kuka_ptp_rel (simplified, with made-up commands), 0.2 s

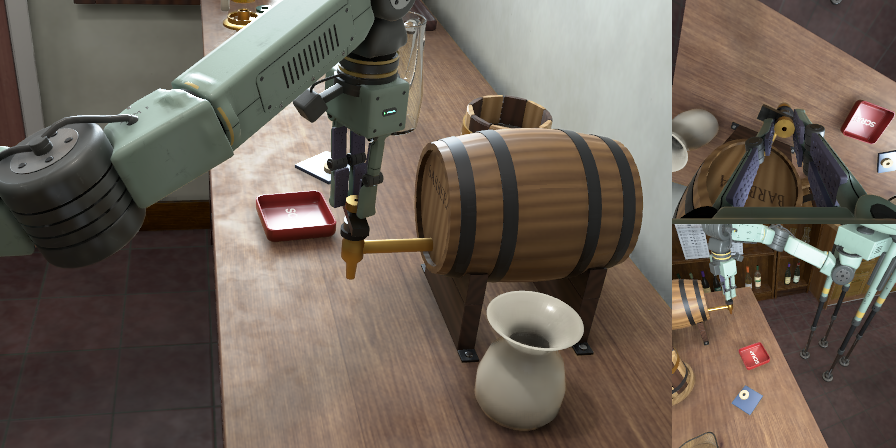R joints 52 106 -74 72 -79 109 -166, 786 -149 174, 0 0 -100, -16 99 0, 23. Torso joints 581. Camera 387 -866 637, 39 76 -52, 90 -43 6

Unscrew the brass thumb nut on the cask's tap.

PTP_REL {A1 -0.07, A2 0.02, A3 -0.03, A4 -0.10, A5 0.04, A6 0.03, A7 -0.39}
GRIP(20.9)
